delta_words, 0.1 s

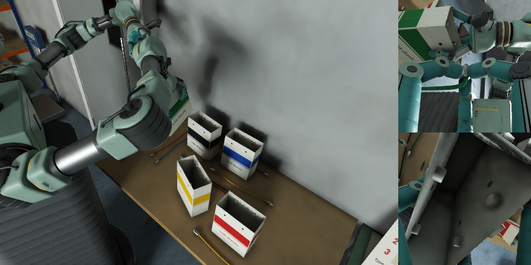R -71 550 748, 21 93 31, 78 4 -63, 76, tips 0 -53 146, 37 20 146, -37 21 146. L -156 429 854, 46 34 -82, 24 -94 -26, 6, tips 0 12 133, 10 -5 133, -9 -4 132. Base. Camera 1801, 4 68 73, 100 -6 0

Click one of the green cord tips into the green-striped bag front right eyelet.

R right 16 up 46 away 14 tipaway 7 cw 15 tipleft 3 close 15t500510499i496494499m503495499 L right 0 open 3t500483487i476513477m524512478 B500500500
